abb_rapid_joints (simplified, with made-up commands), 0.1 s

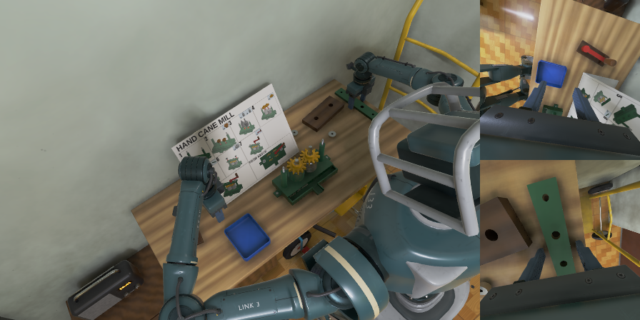R joints 73 47 -85 51 85 -78 4, 558 -446 17, 0 -1 -100, -1 -100 1, 60. L joints 110 69 -93 111 -78 103 -46, 399 330 256, 0 0 -100, 100 3 0, 52. Torso joints 378. Base. Camera -23 404 1053, 53 -23 -82, -57 -81 -14
T_ROB_R: MoveAbsJ [73.4,47.5,-84.6,51.5,84.9,-77.8,4.4], v10, fine, tool0;
T_ROB_R: g_MoveTo 60.1;
T_ROB_L: MoveAbsJ [110.1,69.4,-93.0,110.6,-77.6,102.5,-46.0], v10, fine, tool0;
T_ROB_L: g_MoveTo 52.0;
Set_torso [378.4];
Set_base [0.0,0.0,0.0];

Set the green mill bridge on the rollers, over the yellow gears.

T_ROB_R: MoveAbsJ [73.0,47.4,-84.5,51.3,84.8,-77.4,4.3], v40, fine, tool0;
